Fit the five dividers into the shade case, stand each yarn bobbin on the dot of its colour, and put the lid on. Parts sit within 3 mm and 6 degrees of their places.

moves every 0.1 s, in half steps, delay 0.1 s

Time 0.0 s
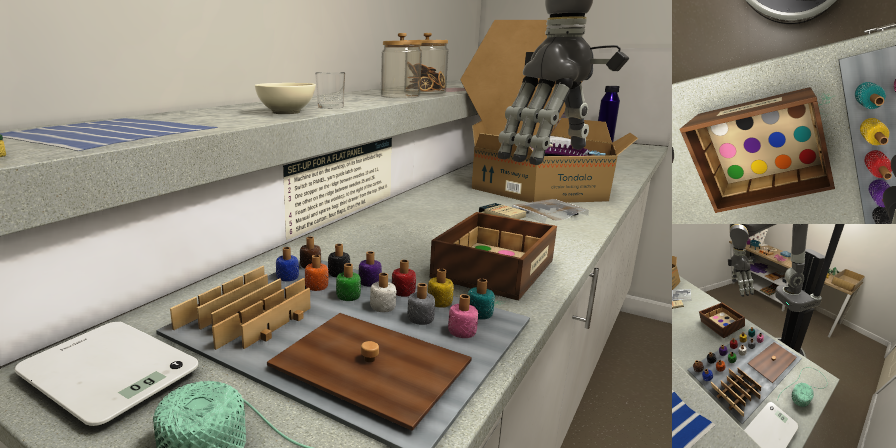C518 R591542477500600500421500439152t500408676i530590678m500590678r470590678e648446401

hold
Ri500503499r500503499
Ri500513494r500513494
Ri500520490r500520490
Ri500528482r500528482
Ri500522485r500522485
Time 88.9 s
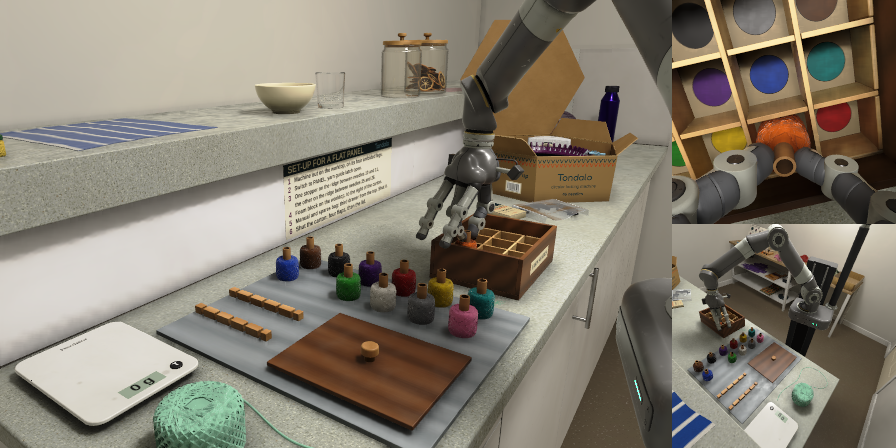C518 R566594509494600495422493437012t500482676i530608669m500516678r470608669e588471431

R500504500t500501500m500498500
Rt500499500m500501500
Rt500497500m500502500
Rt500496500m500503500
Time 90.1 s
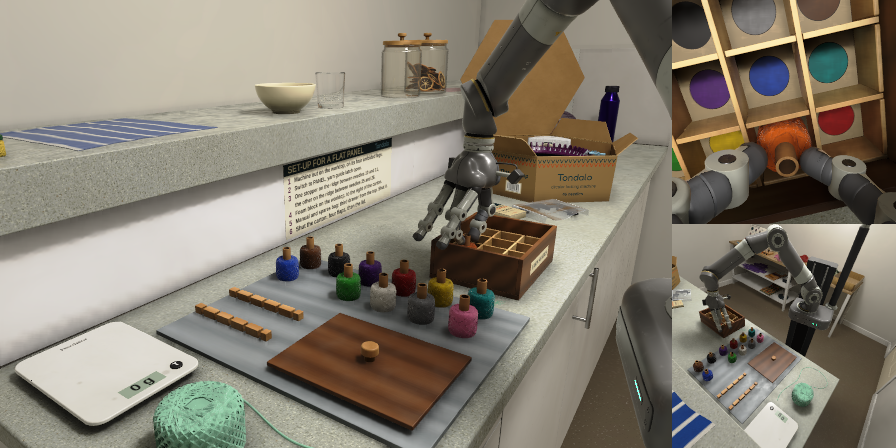C518 R566595509494600496422493437023t500476676i530619662m500522679r470618663e588472431

Ri500504497r500503497
Rt500501500i500502498r500505496
R500496500r500505496
R500472500r500505496
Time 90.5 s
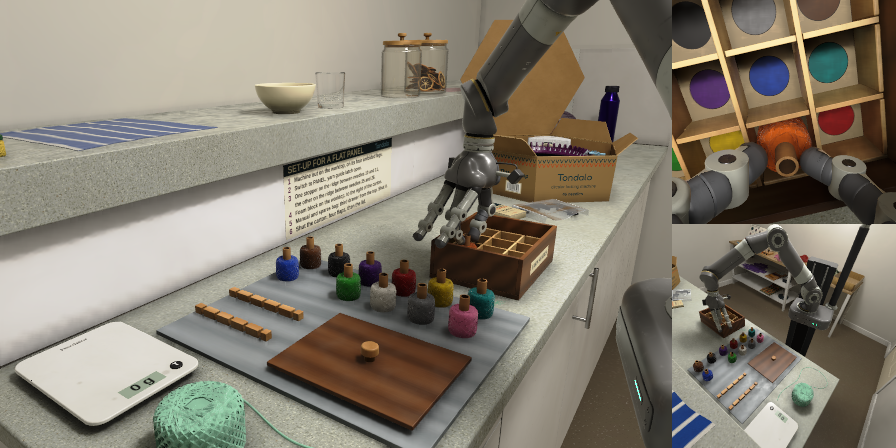C518 R566595509494600496422493437023t500476676i530623658m500522679r470619662e588472431

R497446498r500504496
R480432490
R458434480t500499500r500502498
R431464470r500504496
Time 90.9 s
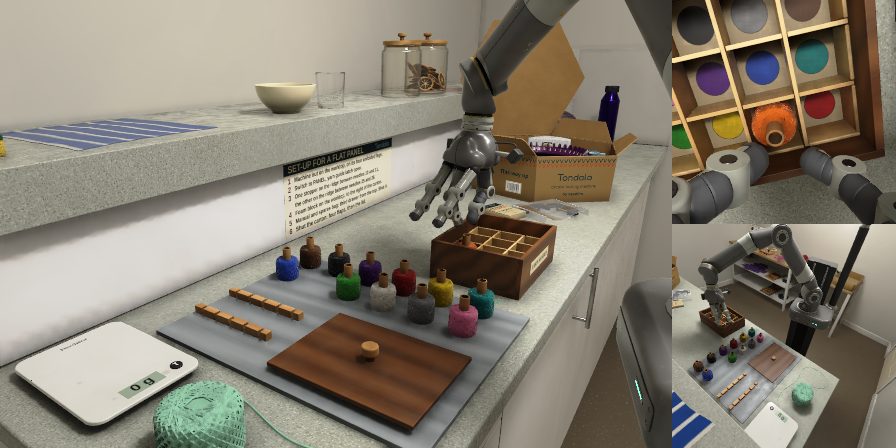C518 R563583508494600496422493437022t500477676i530624657m500522679r470621660e588468427

R415496462
R407512459497500501500
R407512459
R408510457
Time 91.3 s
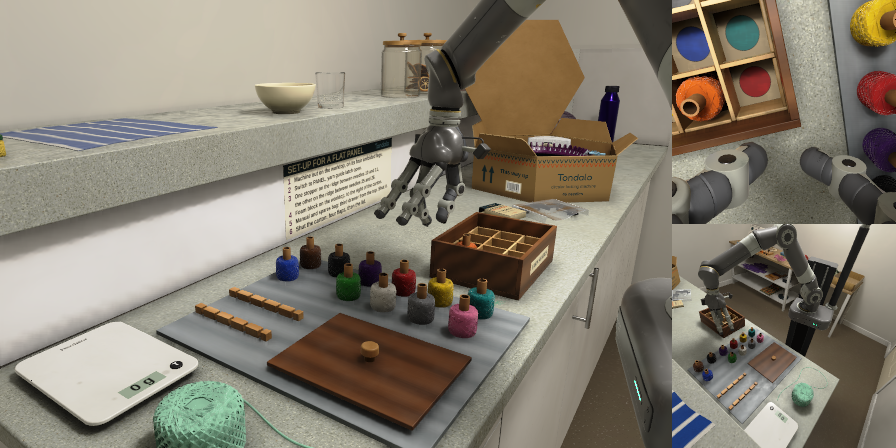C518 R544581500494600495422492437023t500476676i530624657m500522679r470622659e582465422

R407510456
R407512459500498500500
R412510462
R430508469
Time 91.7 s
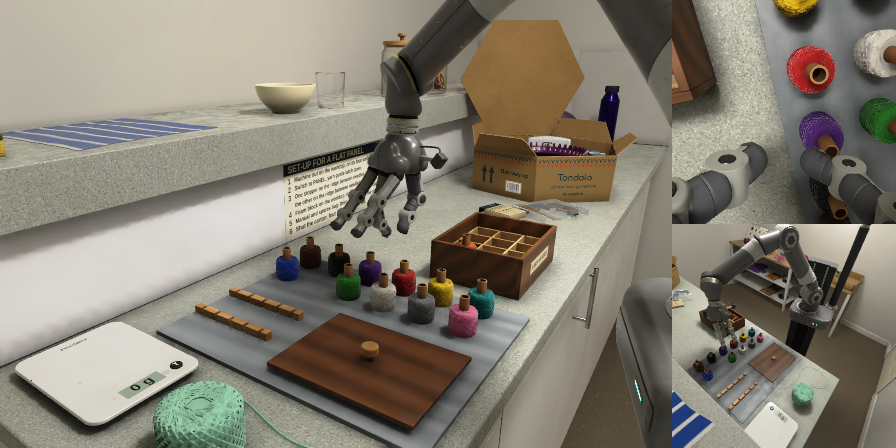C518 R523584491495600495423493437023t500476676i530624657m500522679r470622659e573467421

R450506477
R474502488
hold
hold
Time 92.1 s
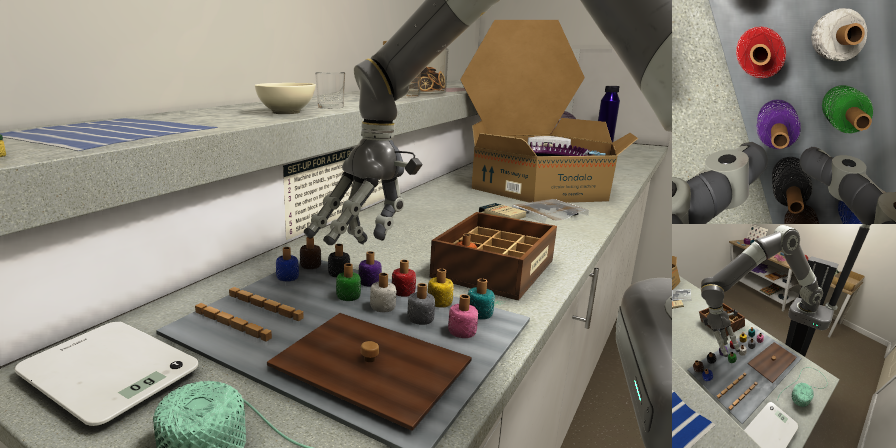C518 R514585486495600495423493437023t500476676i530624657m500522679r470622659e568468420

hold
R500524500
R502548501e487516513
R502552501e487518513
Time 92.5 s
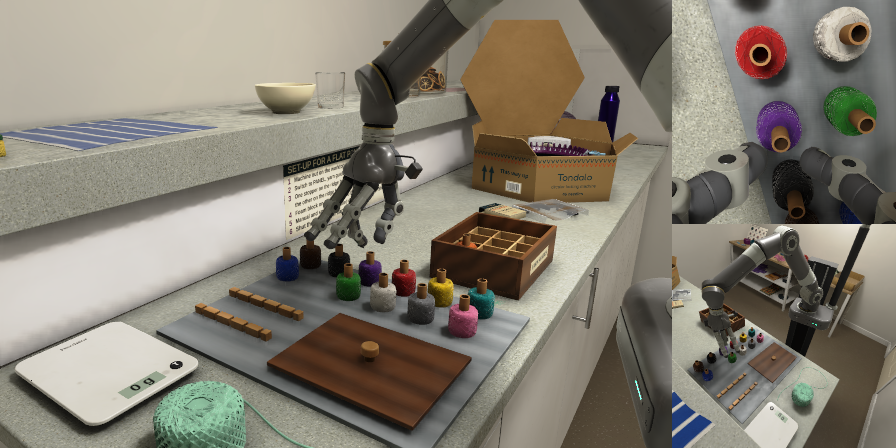C518 R514589486494600495423492437023t500476676i530624657m500522679r470622659e568469420

R499538502e492514512
R500520500e496508507
R500506500
hold
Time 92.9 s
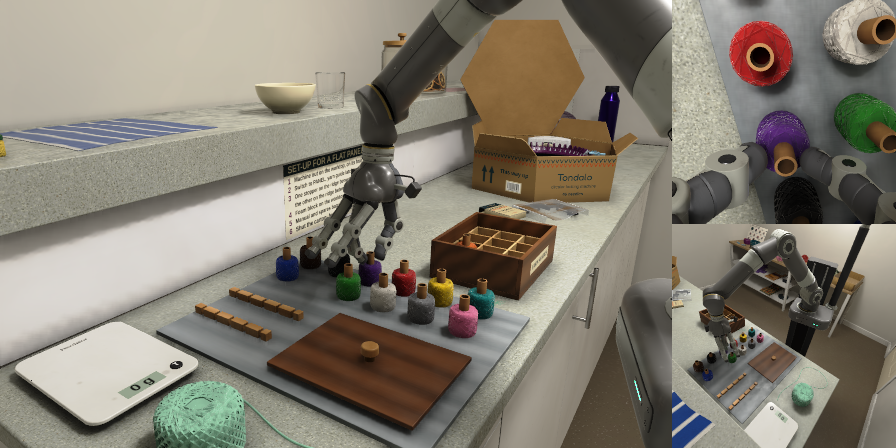C518 R514596487494600495423492437023t500476676i530624657m500522679r470622659e565472423

Rt500505500m500495500r500503497
Rt500506500m500494500
Rt500506500m500494500
Rt500506499m500494499
Rt500502499m500498499
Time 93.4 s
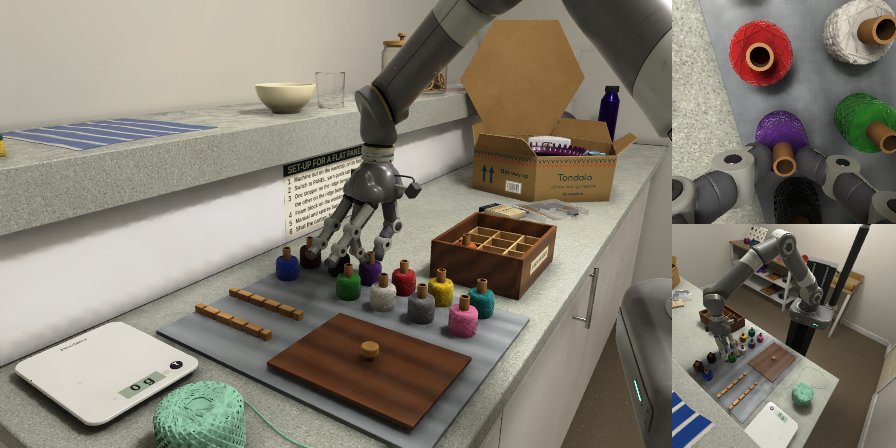C518 R514596487494600495423492437014t500480676i530624657m500517679r470621660e565472423

Rt500504498i500498502m500494497r500502498
R500496500i500493506m500493497r500499501
R500474500r500497502
R500448500i500494505r500497502
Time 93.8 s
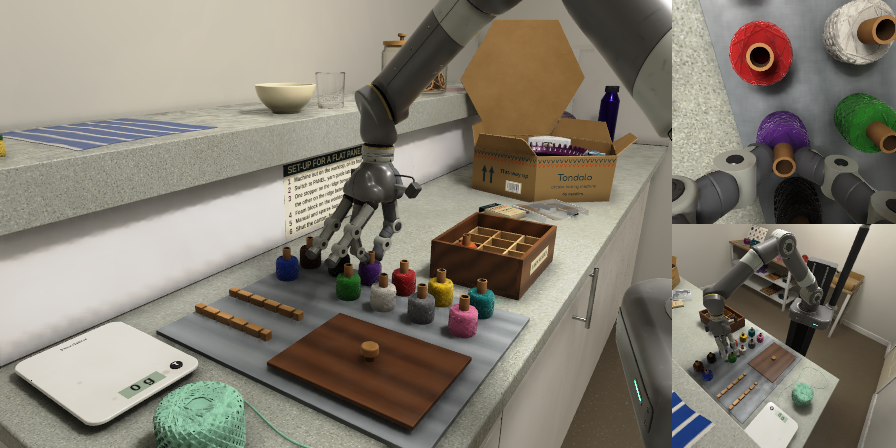C518 R514595487494600495423492437012t500481676i530623659m500516678r470620661e565472423

R501422498i500494504r500497502
R506408502t500504499i500495504r500494504
R533416512i500495503r500493505
R561438523i500495503r500493505
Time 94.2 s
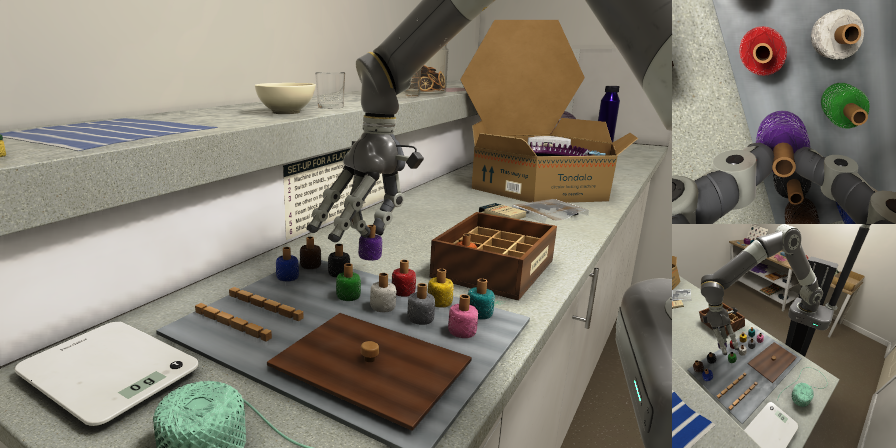C518 R514579487494600495423492437012t500481676i530614665m500516678r470616664e569466417

R585468531
R596494536i500497502r500497502
R602506538
R602506538
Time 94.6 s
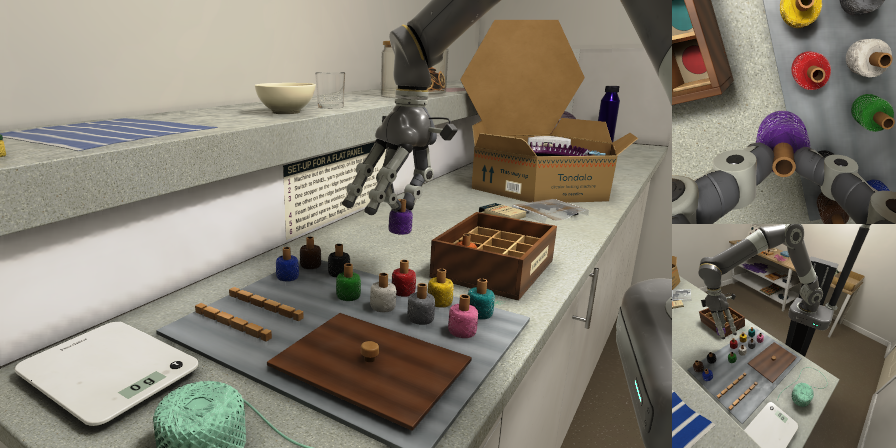C518 R532571493494600495423492437012t500481676i530610668m500516678r470609669e577462416

R602504538500502500500
R600504536
R599506538
R601506539
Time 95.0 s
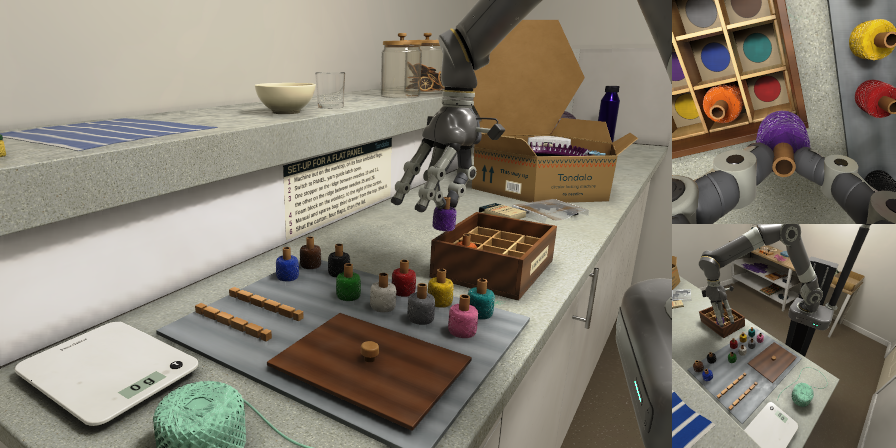C518 R555572501494600495423492437012t500481676i530608669m500516678r470608669e585462419

R600504536501500498500
R597504534
R577504528
R555502522
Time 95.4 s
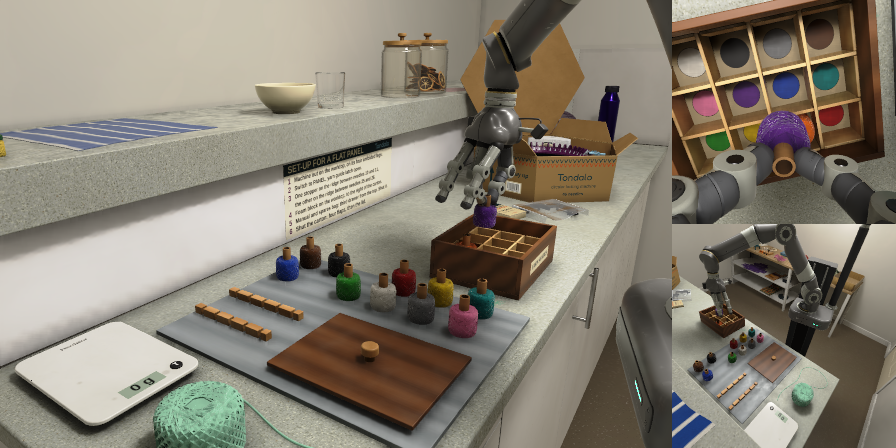C518 R577574509494600495423492437012t500481676i530608669m500516678r470608669e593464423

R528502511
R509500504
hold
hold
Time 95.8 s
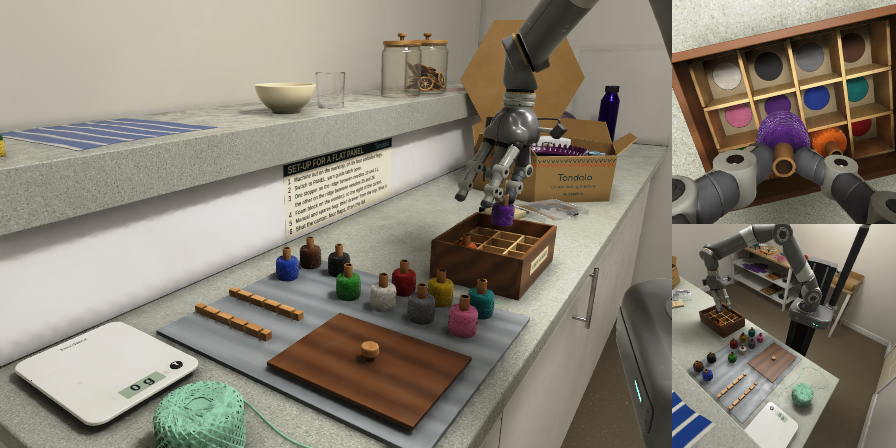C518 R585574512494600495423492437012t500481676i530608669m500516678r470608669e595466425

R498514499
R498530499
R500544500
R500552500
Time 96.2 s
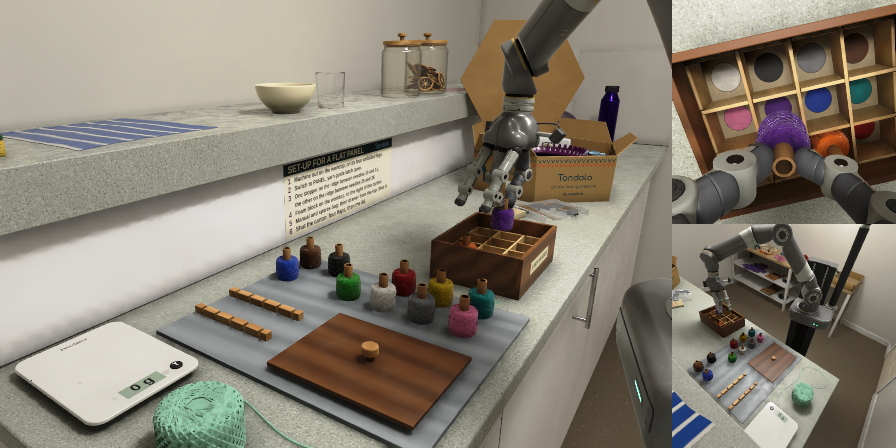C518 R585577512494600495423493437012t500481676i530608669m500516678r470608669e595466426

R500554500
R500550500
R500544500
R500534500
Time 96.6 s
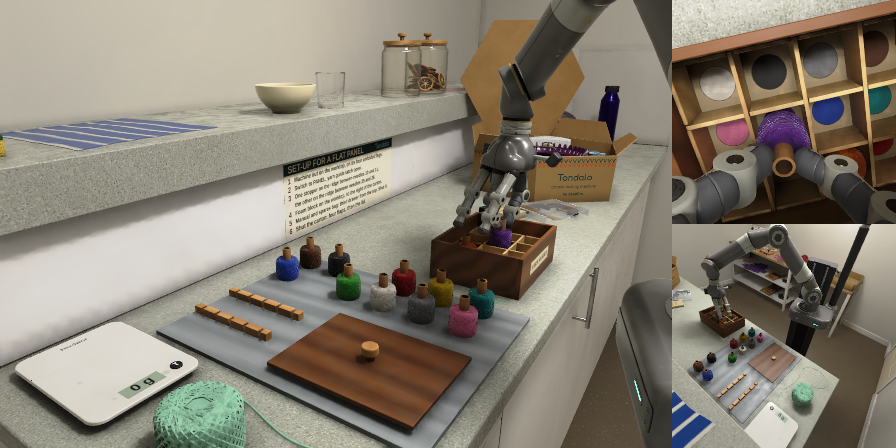C518 R585589512494600495423492437012t500481676i530608669m500516678r470608669e595470430

R501524498
R499512497t500503499m500496499
R498504499t500501500m500499500
R500502500t500499500m500501500
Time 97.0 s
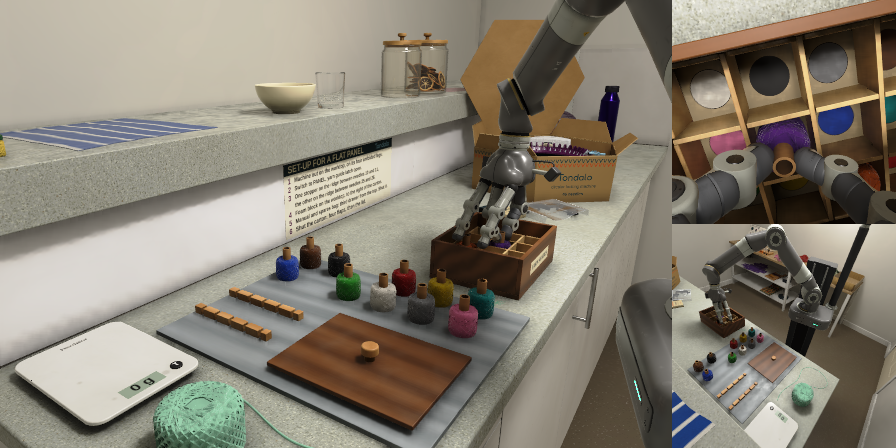C518 R585595512494600495423493437012t500481676i530608669m500516678r470608669e595472432

Rt500498500m500502500
Rt500496500m500503500
Rt500495500m500503500
Rm500503500
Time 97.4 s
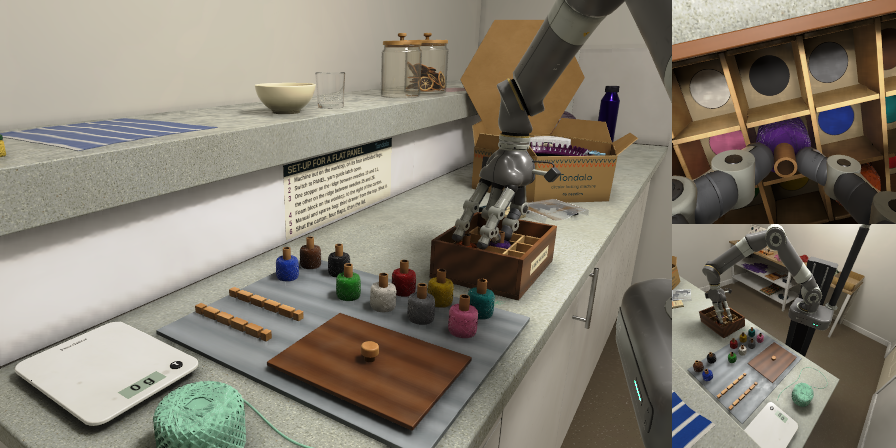C518 R585595512494600495423493437016t500480676i530608669m500519678r470608669e595472433

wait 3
Rt500499500
hold
Rt500499500
R500496500
R500472500
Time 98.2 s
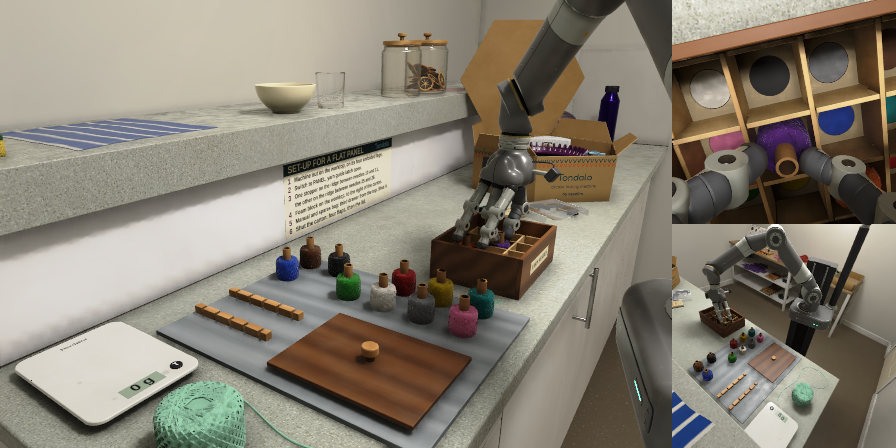C518 R585595512494600495423493437022t500476676i530608669m500522678r470608669e595472433

R497446498i500507496r500507495
R484432487500504500500t500501500i500511492r500511492
R466434475500510500500t500499500i500512491m500501500r500513491
R440460461498516499500t500499500i500505496r500510492
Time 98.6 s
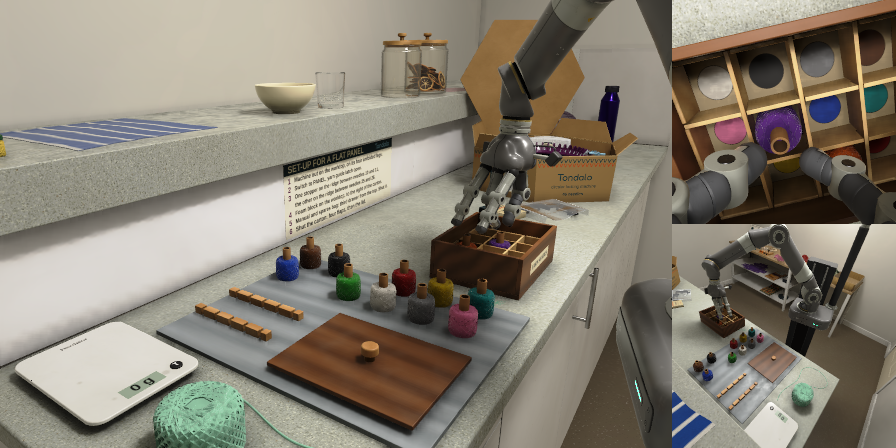C518 R583585511494600496422493438023t500475676i530615665m500522678r470613666e595468428

R424492448498520499500t500499500i500508493r500506495
R417508444500522500500i500505496
R417510444499522502500i500505496r500502498
R418508442499522502500
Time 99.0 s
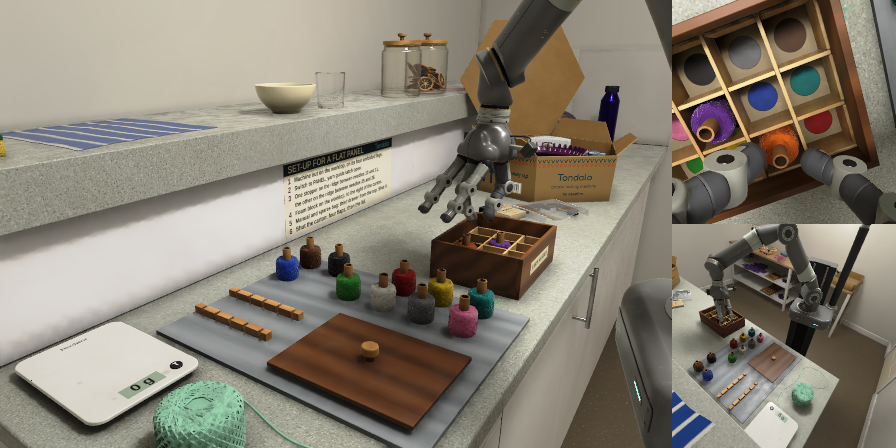C518 R568581501494600497414493450024t500475676i530621660m500522678r470623658e588462419

R417508444500522500500
R417508444500522500500i500502498
R418510442499522502500
R420510443499520502500
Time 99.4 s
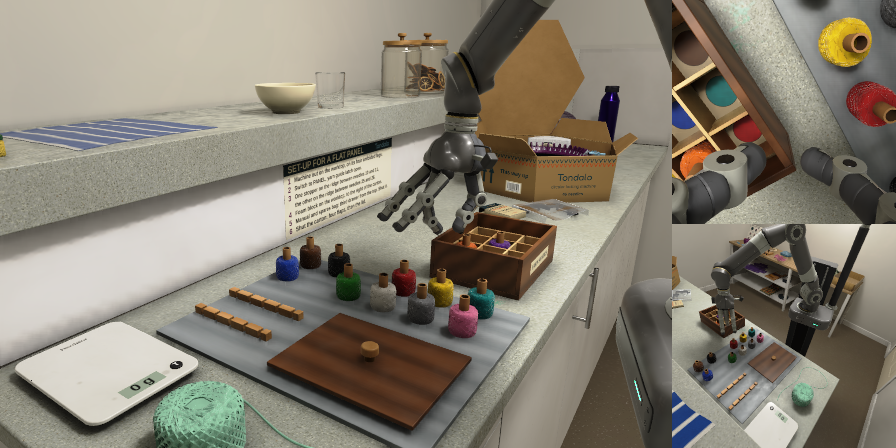C518 R549583488493600498406493466024t500475676i530623659m500522678r470624657e582459412

R422508447499520502500i500503497
R436506456499516502500
R454504468500512500500
R477502485
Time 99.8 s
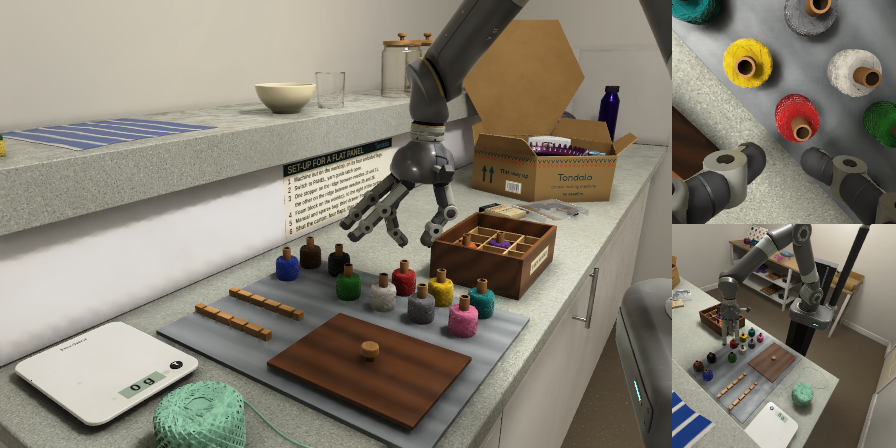C518 R532585477492600498402492481024t500475676i530623659m500522678r470624657e576458408

hold
hold
hold
R502522501
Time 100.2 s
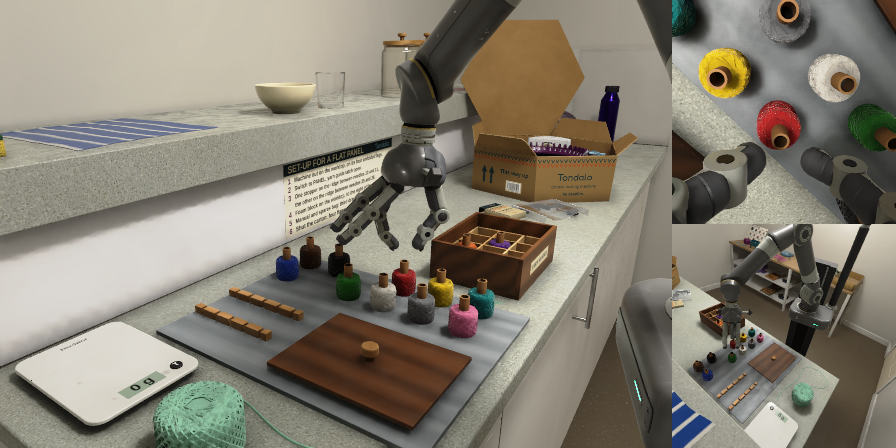C518 R529585475492600499402492484024t500475676i530622659m500522678r470624657e574458407

R501546503
R500550504
R501540503
R501520498
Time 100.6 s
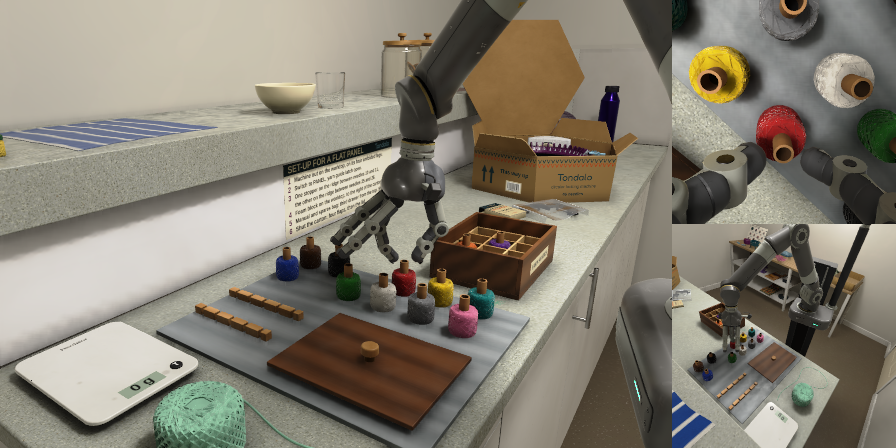C518 R529593476492600498402492484024t500475676i530622659m500522678r470624657e572461411

hold
hold
Rt500505500i500502498m500495500
Rt500506500m500494500
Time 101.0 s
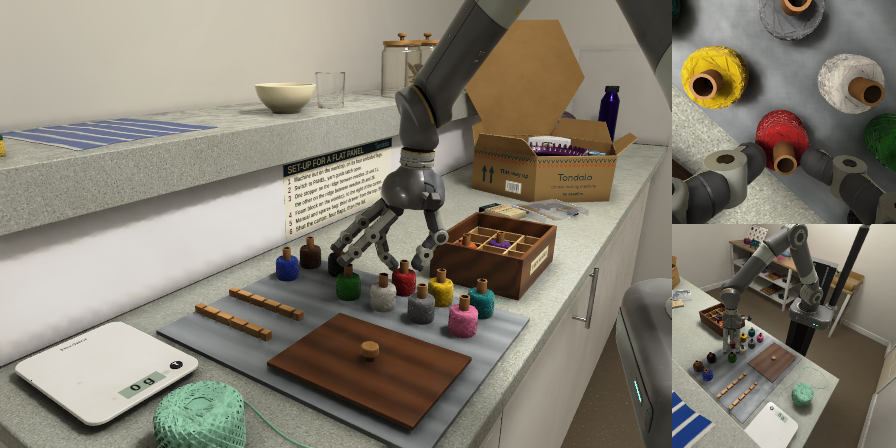C518 R529595476492600499402492483024t500475676i530622659m500522678r470624657e572462412

hold
Rt500506500m500494500
Rt500506500m500494500
Rt500501499m500498499
Rt500503498i500501499m500494497r500496503
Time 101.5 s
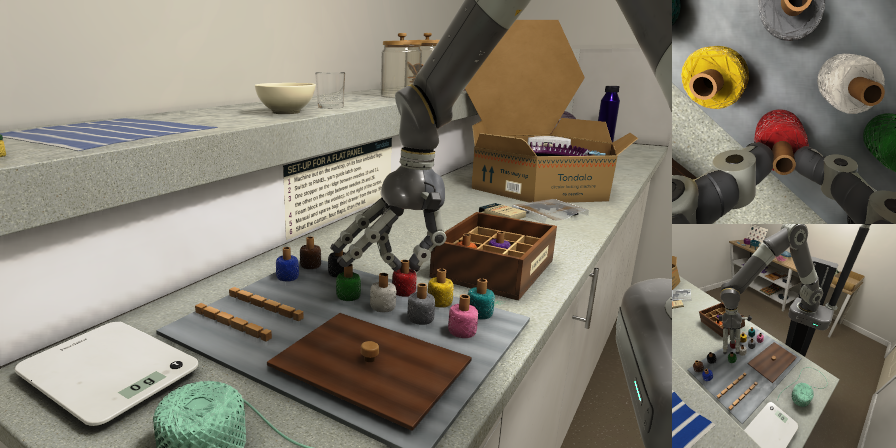C518 R529595476492600499402492483012t500481677i530621660m500516679r470624657e572461412

R500502500i500498501r500494505
R500498500t500505498i500497503m500492497r500493506
R500476500t500505499i500497502m500493498r500494505
R500450500r500493505
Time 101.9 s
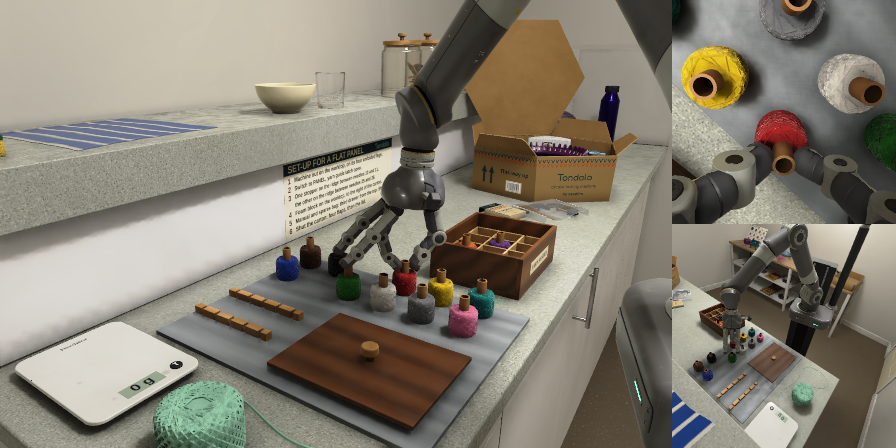C518 R529595476492600499402492483012t500481676i530617664m500516678r470619661e572461412

R500422500i500499501r500492505
R505408503i500495503r500493505
R526416519499500502500
R548436536498502503500i500497502r500497502
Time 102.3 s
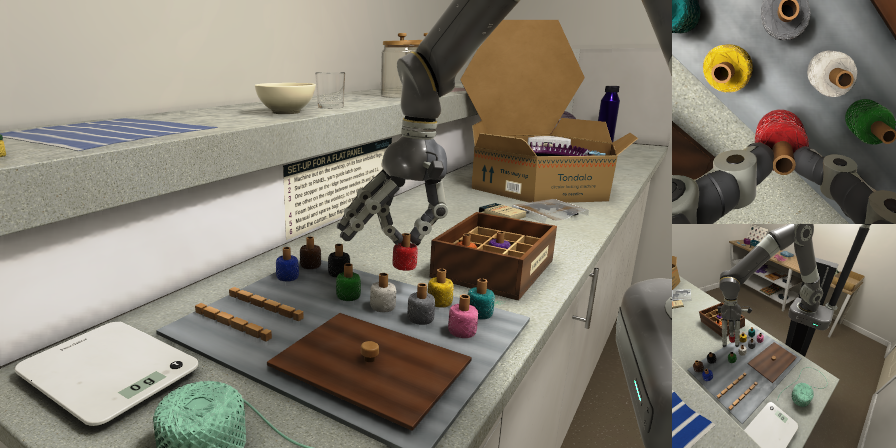C518 R530580476492600499402492483011t500481676i530615665m500516679r470611667e576456405

R569468555498502506500i500496502
R581498562497500508500
R585510564497500508500
R582512561498502506500
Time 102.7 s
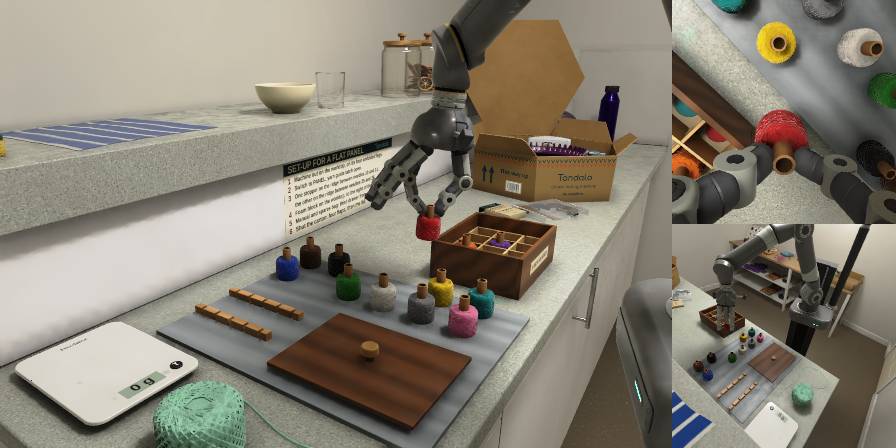C518 R544571486487599498402487484011t500481676i530609669m500516679r470608669e583456406

R567508548500502504500
R548506536501500503500
R524504518
R507500504
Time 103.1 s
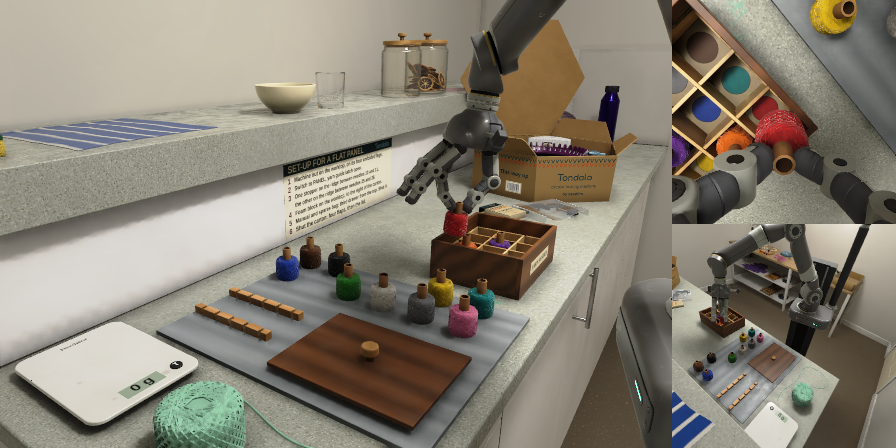C518 R559573497483599497403483485011t500481676i530608669m500516679r470608669e587459414

hold
hold
R497512501
R496526500
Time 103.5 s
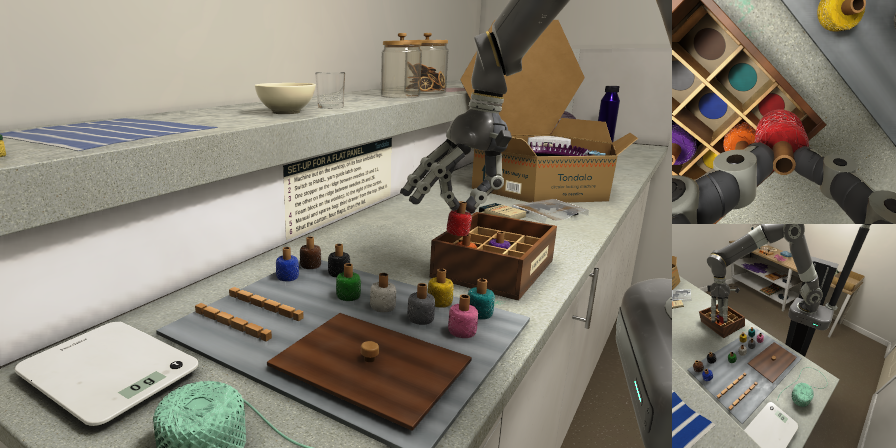C518 R560573498484599497403483485011t500481676i530608669m500516679r470608669e587459414

R497542498
R500550500
R500554500
R500552500
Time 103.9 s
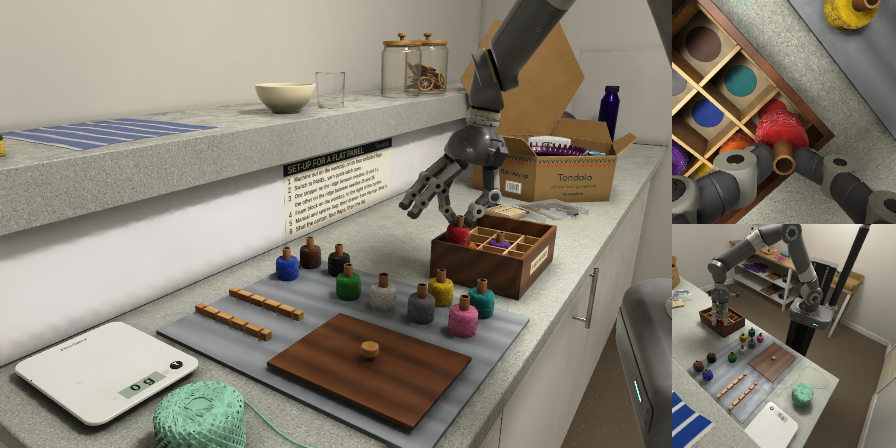C518 R559582498484599497403484485011t500481676i530608669m500516679r470608669e587461418

R500544500
R501534498
R501522498
R500514500t500503499m500495498
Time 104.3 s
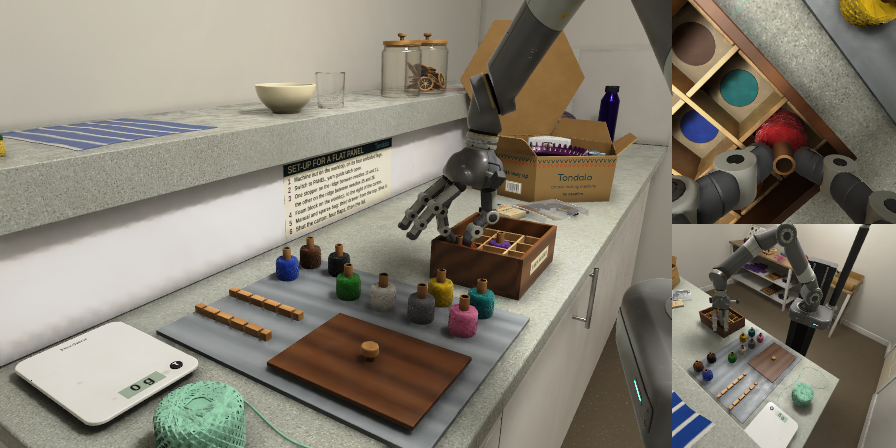C518 R559592498484599497403483485011t500481676i530608669m500516679r470608669e586465422

Rt500501500m500498500
Rt500499500m500501500
Rt500498500m500502500
Rt500496500m500503500
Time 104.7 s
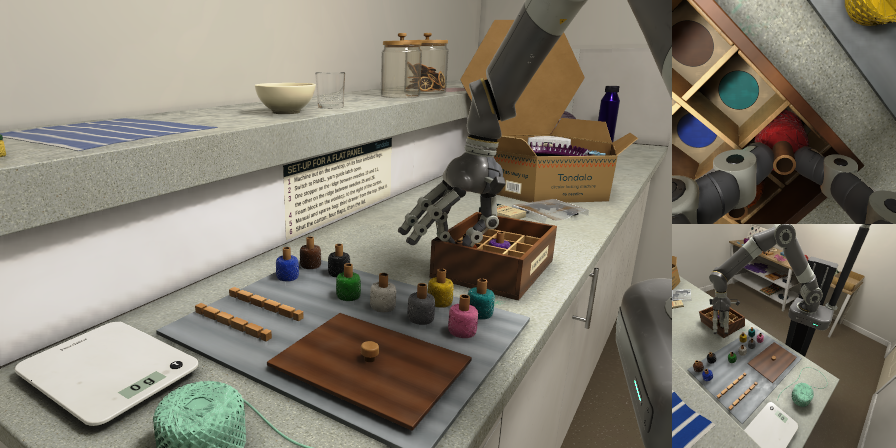C518 R559594498484599497403483485013t500481676i530608669m500517679r470608669e586465423

R500500500t500496500m500503500
Rt500497500
hold
hold
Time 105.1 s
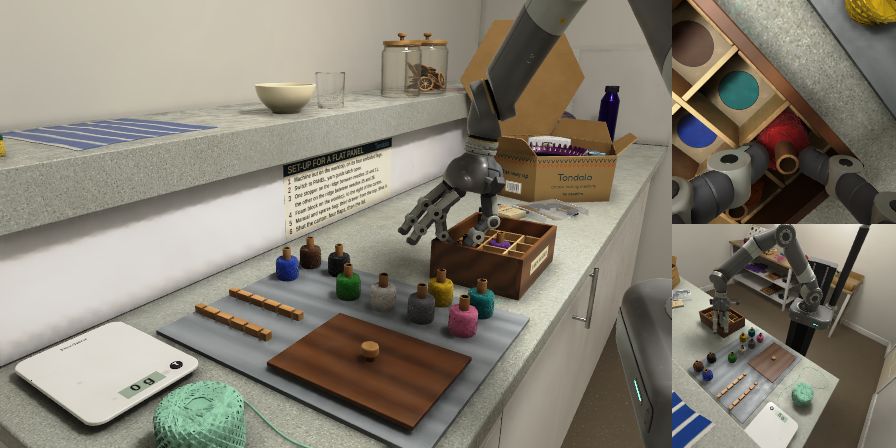C518 R559594498484599497403483485020t500477677i530608669m500520679r470608669e586465423

hold
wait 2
R496498500
R492492497
R492484497
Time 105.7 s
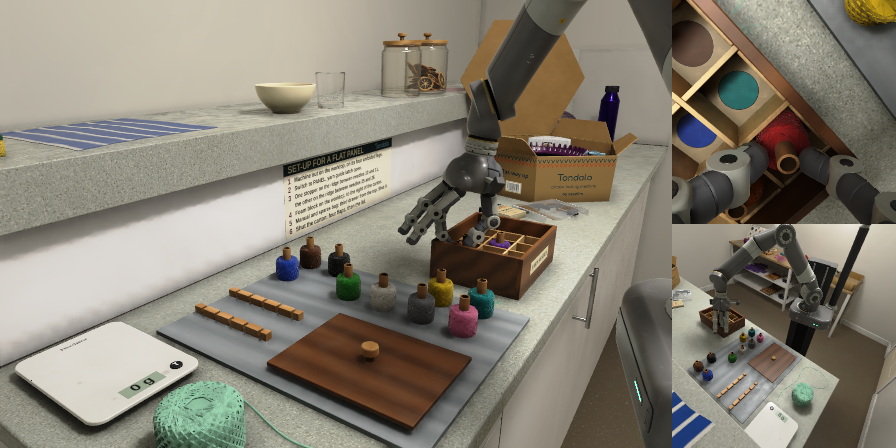C518 R559594498484599497403483485021t500477676i530608669m500520679r470608669e585465423

R496474500
R496452500i500508495m500501499r500508495
R487436494500504500500t500498499i500511492m500503499r500512492
R458450477500516500500t500499499i500513491m500502499r500512491
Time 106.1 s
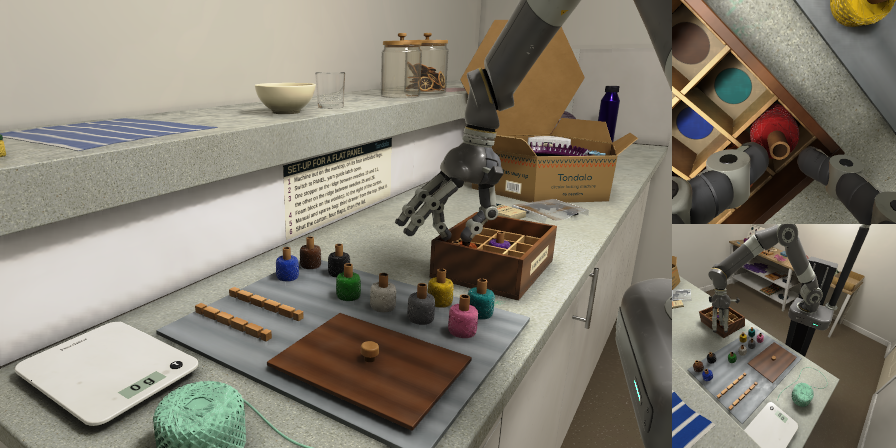C518 R557587498484599498403483485021t500477676i530609668m500520679r470609668e586463420

R427476462499526497500i500510493r500509493
R414498456499530494500i500506495r500506495
R412506455499532494500i500502498
R412508455500532496500i500502498r500502498
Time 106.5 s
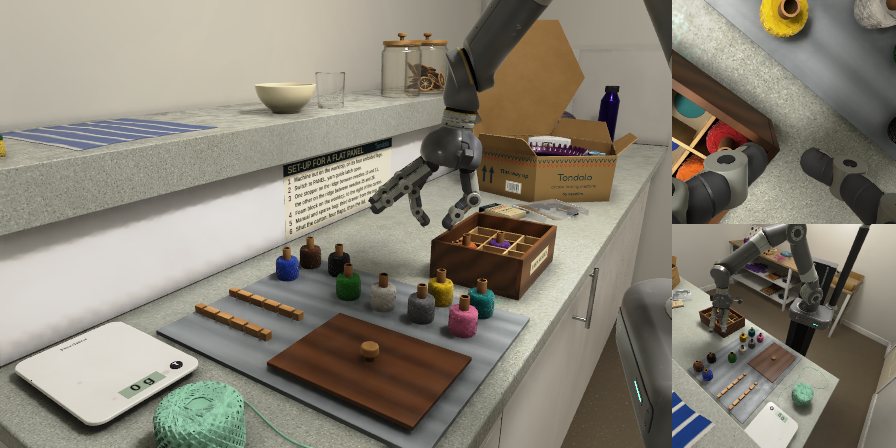C518 R544581491485599500401485502023t500476676i530623658m500522678r470622659e580459412

R411510457500532496500
R411510457499532497500r500501499
R410510456499530497500i500504496
R414508456498530496500
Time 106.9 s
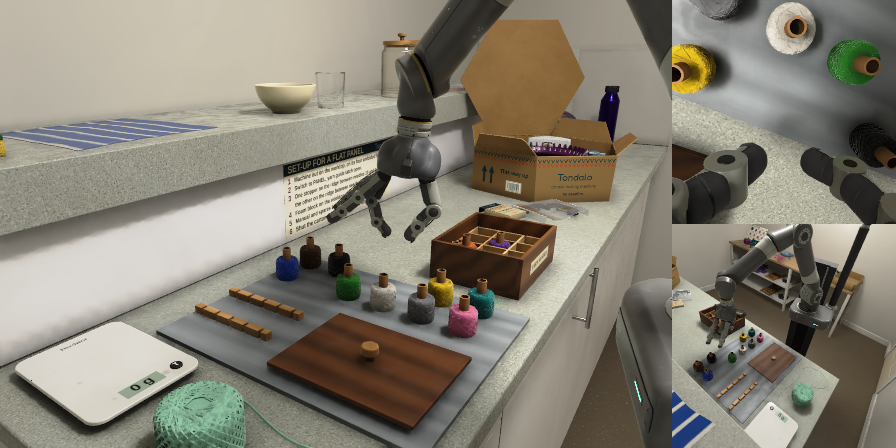C518 R524583481489599503404489527023t500476676i530622659m500522678r470624657e570459406

R418508457498530496500
R434508466499524497500i500504496e456512479
R451506476500518500500
R475502486500510500500
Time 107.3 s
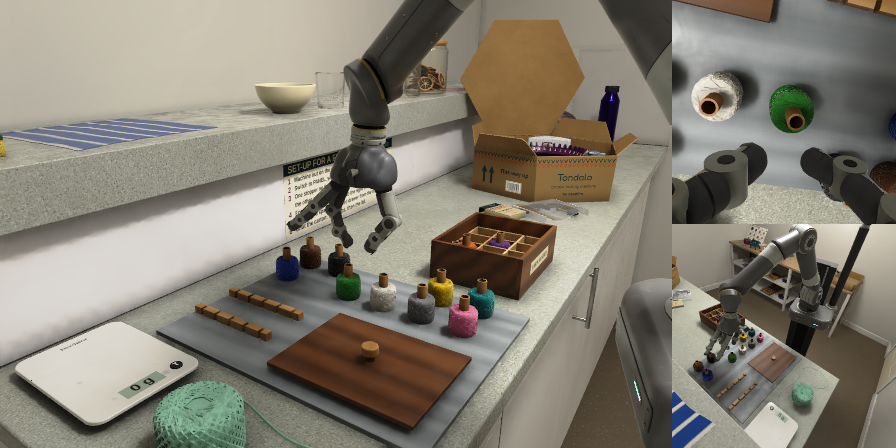C518 R506585473493600504412492547023t500476676i530621660m500522678r470624657e559462402

hold
hold
hold
R500524500
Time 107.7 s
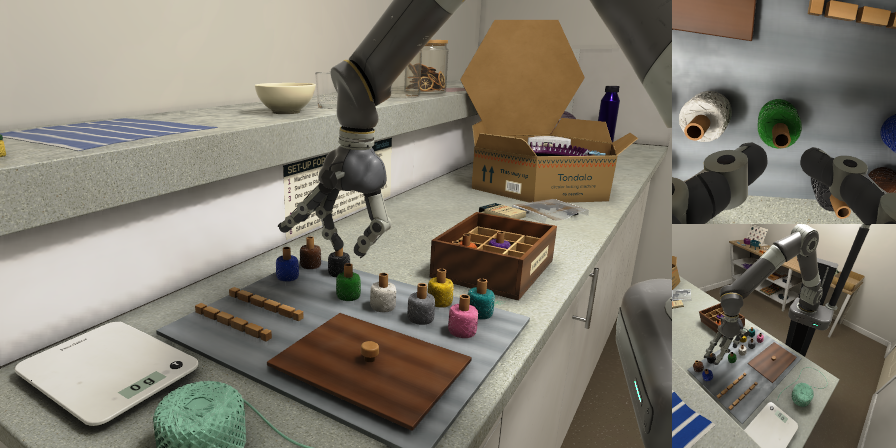C518 R503585471493600504414492551023t500476676i530621660m500522678r470624657e557463401

R501546503
R501550503
R500538500
R501520498
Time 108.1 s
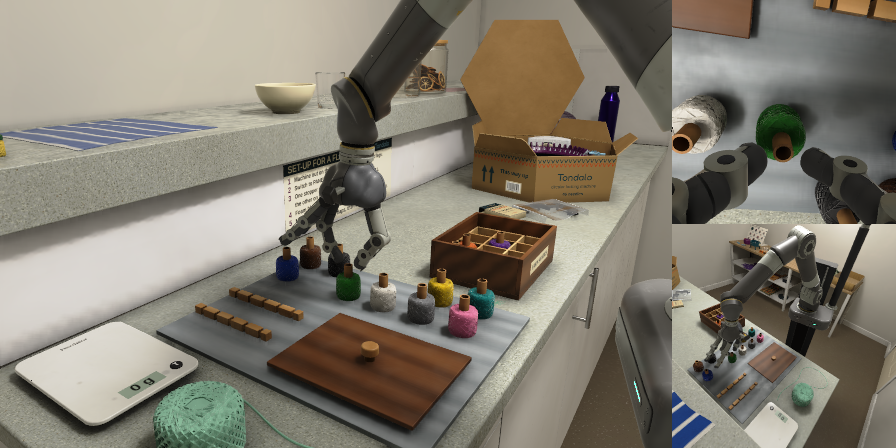C518 R503593471493600504414492551023t500476676i530621660m500522678r470624657e555465404

R500506500
hold
Rt500503500i500503497m500496500
Rt500504500
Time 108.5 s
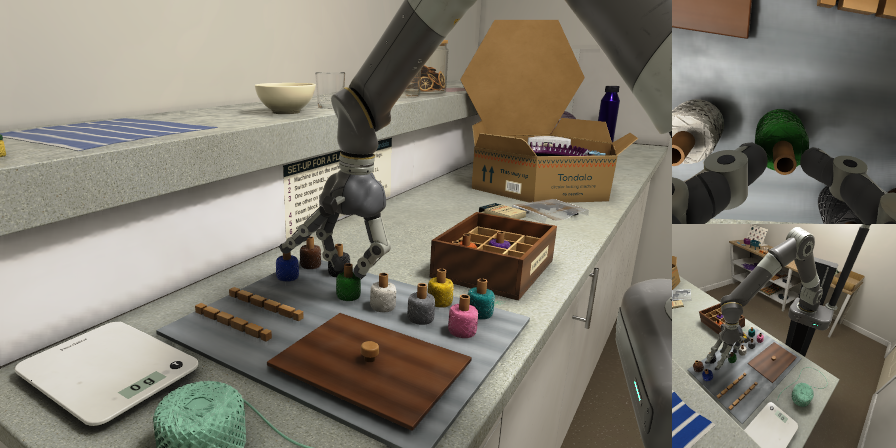C518 R503595471493600504414492551023t500476676i530621660m500522678r470624657e554466405

Rt500504500m500496500
Rt500504500m500496500
Rt500504500m500496500
Rt500504500m500496500
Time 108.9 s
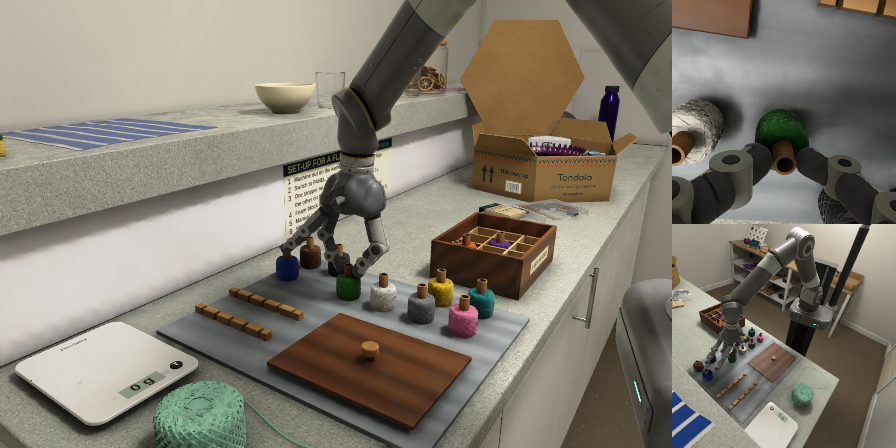C518 R503595471493600504414492551015t500479676i530620661m500518678r470624657e554466405

Rt500501500m500498500
Rt500502499i500501499m500495498r500495504
R500496500i500499501r500493506
R500476500t500504499i500497502m500494498r500493506
R500450500i500498502r500493505
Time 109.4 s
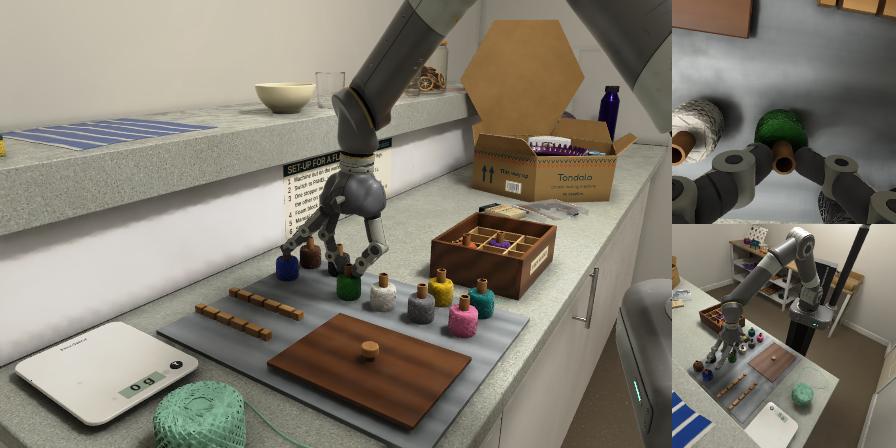C518 R503595471493600504414492551012t500481676i530619662m500516678r470621660e554466405

R501422498i500498502r500492506
R505408503i500496503r500492505
R524414518500508500500i500498502r500494504
R548434536499516502500
